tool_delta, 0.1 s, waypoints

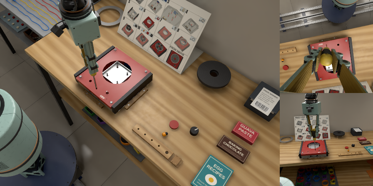R -179 709 587, 0 100 0, -47 1 88, 30. Base. Camera 947, 0 84 55, 100 0 0

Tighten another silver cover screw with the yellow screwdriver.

R506522501499501438490 B500500500
